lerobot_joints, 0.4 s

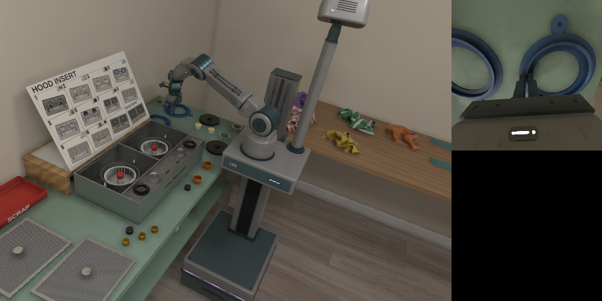R joints 97 67 -31 68 36 54 -44, -185 -599 857, 1 -1 -100, -100 -2 -1, 6. Torso joints 591. Base. Camera 1362 277 1834, -79 -26 -56, -41 90 16
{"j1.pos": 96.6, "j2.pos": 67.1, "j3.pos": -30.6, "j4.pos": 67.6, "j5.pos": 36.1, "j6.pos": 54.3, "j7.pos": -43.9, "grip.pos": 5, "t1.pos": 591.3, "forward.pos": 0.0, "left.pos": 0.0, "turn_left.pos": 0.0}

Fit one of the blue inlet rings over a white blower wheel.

{"j1.pos": 96.2, "j2.pos": 65.6, "j3.pos": -31.1, "j4.pos": 68.2, "j5.pos": 35.4, "j6.pos": 55.3, "j7.pos": -43.9, "grip.pos": 0, "t1.pos": 591.3, "forward.pos": 0.0, "left.pos": 0.0, "turn_left.pos": 0.0}
